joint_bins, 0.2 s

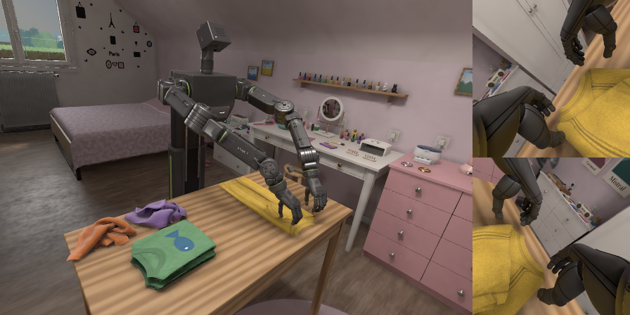R joints 82 12 -119 48 87 -28 27, 691 -74 861, -1 0 -100, 93 36 -1, 36, tips 12 15 104, 18 64 105, 3 64 105, -11 64 102, -23 65 92. L joints 80 10 -116 44 89 -28 23, 696 68 856, 0 0 -100, -93 37 0, 36, tips 12 -15 104, 18 -63 105, 3 -63 105, -10 -64 102, -23 -66 92. Torso joints 763. Base. Camera 1100 -755 1387, -67 64 -37, 67 74 8

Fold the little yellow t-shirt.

118 117 134 103 137 129 112 113 128 128 128 128 128 128 128 128 128 128 128 128 128 128 128 120 121 134 110 139 128 110 114 128 128 128 128 128 128 128 128 128 128 128 128 128 128 128 128 128 128 128
